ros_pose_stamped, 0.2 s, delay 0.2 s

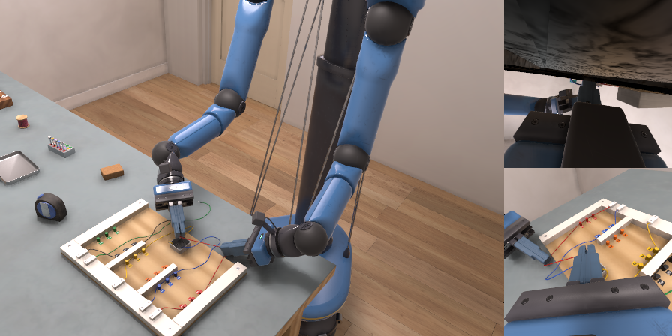R 635 72 62, 45 80 -39, 87 -49 0, 2. L 562 165 18, 38 -79 -47, 90 43 2, 0. Camera 1115 710 821, -61 -54 -58, -69 72 6
right_pose: {position: {x: 0.6353, y: 0.0718, z: 0.0620}, orientation: {x: -0.721, y: -0.420, z: -0.476, w: 0.277}}
right_gripper: {position: 0.0021}
left_pose: {position: {x: 0.5621, y: 0.1649, z: 0.0180}, orientation: {x: 0.464, y: 0.721, z: -0.269, w: 0.439}}
left_gripper: {position: 0.0000}

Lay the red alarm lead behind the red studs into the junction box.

right_pose: {position: {x: 0.6382, y: 0.0705, z: 0.0606}, orientation: {x: -0.723, y: -0.417, z: -0.477, w: 0.275}}
right_gripper: {position: 0.0000}
left_pose: {position: {x: 0.5632, y: 0.1642, z: 0.0166}, orientation: {x: 0.464, y: 0.723, z: -0.267, w: 0.437}}
left_gripper: {position: 0.0002}
